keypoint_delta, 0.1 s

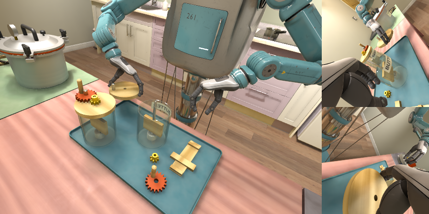R -109 397 621, -8 96 -28, 97 0 -26, 96, tips 17 -26 116, 22 116 118, 4 115 121. L 177 343 462, -21 96 -20, 97 18 -14, 31, tips 15 -24 124, 21 -70 125, 4 -70 125. Base. Camera 532, 6 60 80, 99 -11 0

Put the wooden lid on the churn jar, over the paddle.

R512465491496500521482499484t496513505i499478507m501486503 L500500500505501500496500501t500500500i500500500m500500501
